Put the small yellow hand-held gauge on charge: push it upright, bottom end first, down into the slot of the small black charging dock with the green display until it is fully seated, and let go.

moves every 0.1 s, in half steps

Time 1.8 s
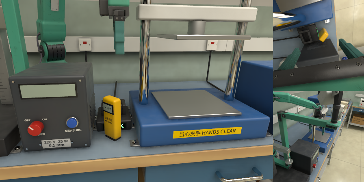C518 R488512375500600500513500401110

hold
R499504498500504500500
R498508496500510500491
R498520494500522500500
R498534490500534500481
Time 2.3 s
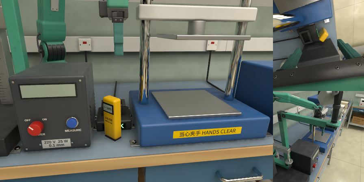C518 R488513375500600500508500400101

R496548484500550500500
R494560481500562500490
R495566478500570500500
R495570478500572500493
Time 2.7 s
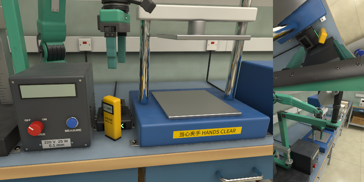C518 R487522372500600500477500403081

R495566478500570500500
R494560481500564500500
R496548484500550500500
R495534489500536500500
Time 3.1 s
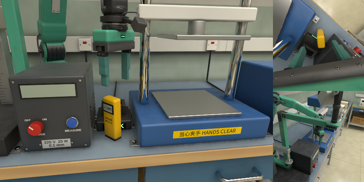C518 R486532369500600500443500418074

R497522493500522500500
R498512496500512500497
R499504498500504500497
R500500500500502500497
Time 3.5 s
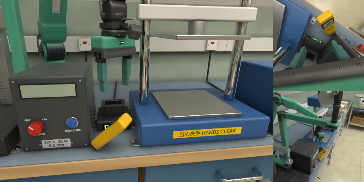C518 R486535368500600500435500424071

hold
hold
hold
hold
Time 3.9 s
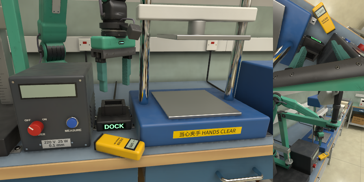C518 R486535368500600500435500424071

hold
hold
R502504495501496502500
R504508490503494503500
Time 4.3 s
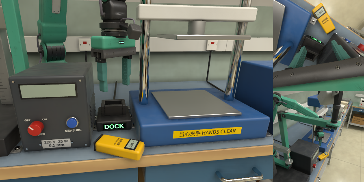C518 R486535368500600500435500424071

R508516477509490507500
R512522467513486512497
R516532455519478514500
R520542449523474514500
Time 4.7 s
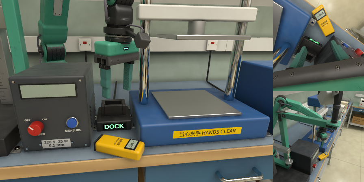C518 R488538363494600507441502419068

R523550445526472515500
R524554447528472515500
R523558450529470514500
R522562454529472512500
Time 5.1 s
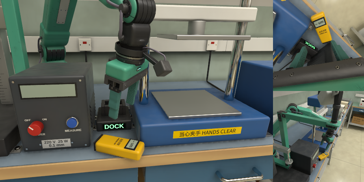C518 R491546354483596520455510411068

R521560461528474510500
R519556466523478508500
R514544477518482506500
R509530485512488504500
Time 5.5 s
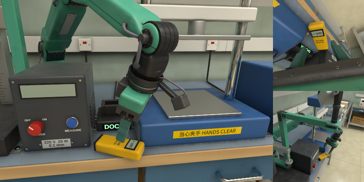C518 R494555348475592531466521408068

R505518491
hold
hold
R500500500
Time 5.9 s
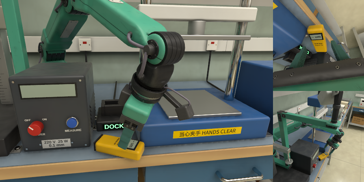C518 R495557347473591533468524408068

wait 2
R497512503
R493524509
R489540515
R486550519
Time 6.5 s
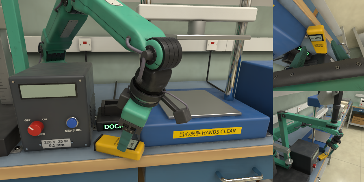C518 R494560348473591533468524408068

R484552519
R485550517
R486542514
R490534513
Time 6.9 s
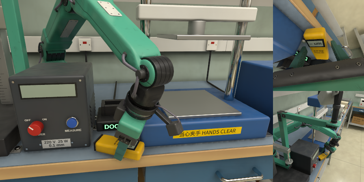C518 R492569351473591533468524408068

hold
R497510503
hold
R500502500500500500460
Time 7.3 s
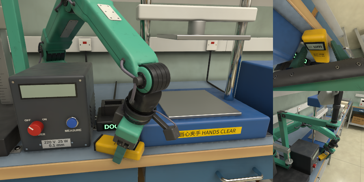C518 R491571352473591533468524408068

R500500500500500500460
R500500500500500500460
R499502503500498500490
R499502503500498500490
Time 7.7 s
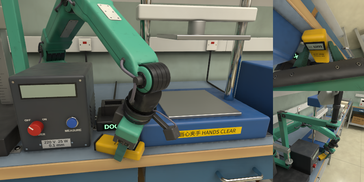C518 R491571352473591532468523408054

R498502501500498500490
hold
hold
R498500501501502502500
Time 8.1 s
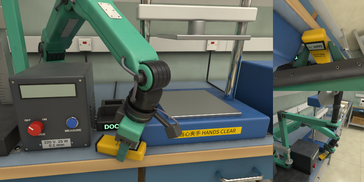C518 R492571352475592530468521408054

hold
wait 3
R500494500
R497486499
R496474495
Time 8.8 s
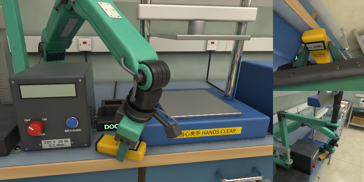C518 R492571352476593529467520408053

R495460493503500501500
R500500500500500500500
hold
R498502501
hold
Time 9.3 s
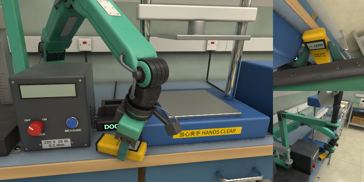C518 R493571351477593527467519407052

hold
R498498501
R496494502
R496488500
R495480498503500503490
R495470498
R494460496
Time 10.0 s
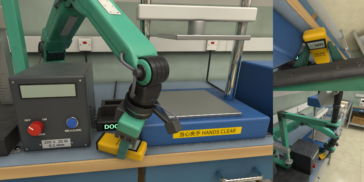C518 R493569351477593528467519408050

R493460494503500501490
R493464494502500499490
R496474495500500500490
R497486497
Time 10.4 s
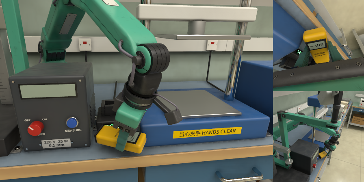C518 R492564351477593528467520408049

hold
hold
hold
R501488497497500499500
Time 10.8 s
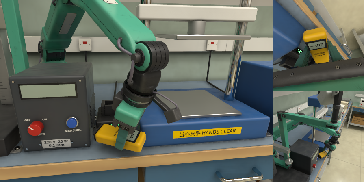C518 R492563351477593528467520408049

R501476493493502494500
R504456490485508491500
R509442490478514488500
R514432498472520484500
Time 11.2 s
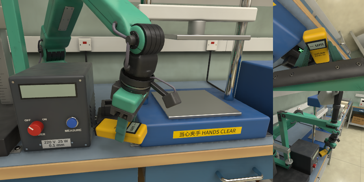C518 R493556349483596521463513408049

R516432508468524481500
R514436523466526480500
R508440531467528477500
R502444542468528474500
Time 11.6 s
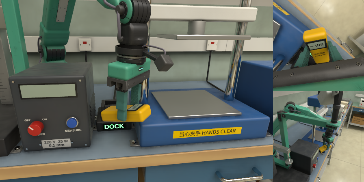C518 R495547352495600506452503412049

R495446550470528474500
R488446561473528472500
R481446570474526469500
R473446582476526467500
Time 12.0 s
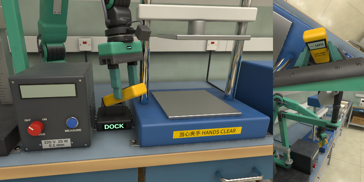C518 R493537363513598487437497422049

R468446595477524464500
R465448610478520463500
R465450620483514464500
R472454631487508464500
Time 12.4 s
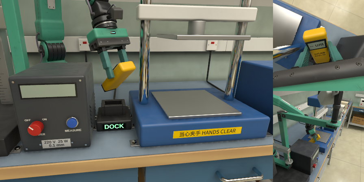C518 R487528380530591472429502430049

R483458637491500467500
R502464642496490469500
R523472644497480473500
R550484642499470477500
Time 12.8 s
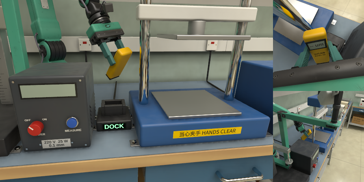C518 R487522402547583471434512426049

R573496634499460481500
R593508622495456483500
R604518611491454484500
R608528600489454483500
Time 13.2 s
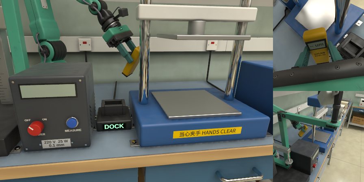C518 R502524421561577481455515412049

R610534593485456480500
R605540587484458476500
R601546584482460473500
R594552580483464468500
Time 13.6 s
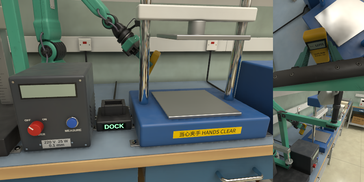C518 R518530435574567490478511403049

R586556582484466466500
R577562581485468463500
R568568580486472460500
R557576576488474461500
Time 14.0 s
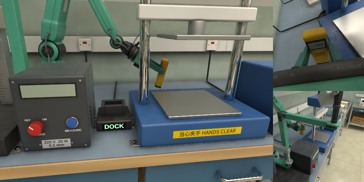C518 R529539446586551498494506400049

R544580570491478463500
R531576554494484470500
R518566538496490480500
R508546520498494490500
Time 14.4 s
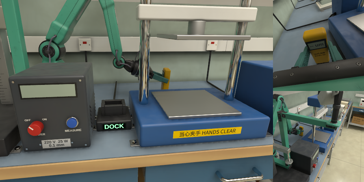C518 R535552456594535505505502400049

R504530509
R502518504
R501510502
R500506500
